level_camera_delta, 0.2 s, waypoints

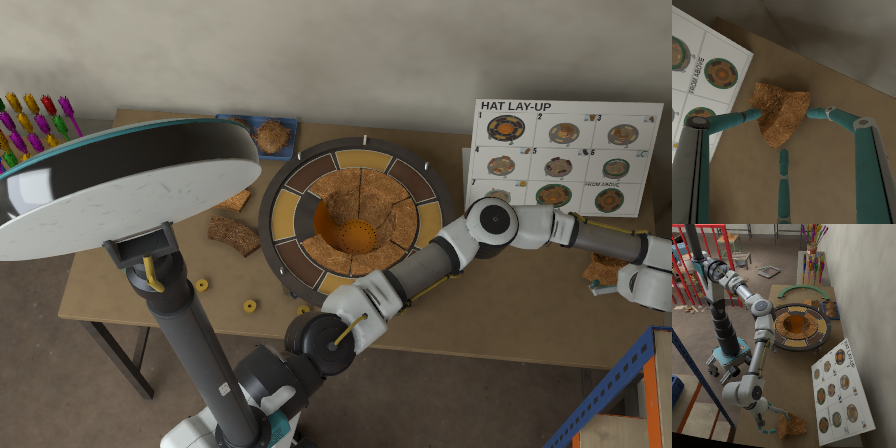R 601 1688 770, 5 86 51, -9 52 -85, 79, tips 0 -46 199, 40 23 200, -40 23 200. Base. Camera 1748, -2 88 47, 100 2 0

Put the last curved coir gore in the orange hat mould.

R500525504500501500501t500500501i500500500m500500500 B500500500
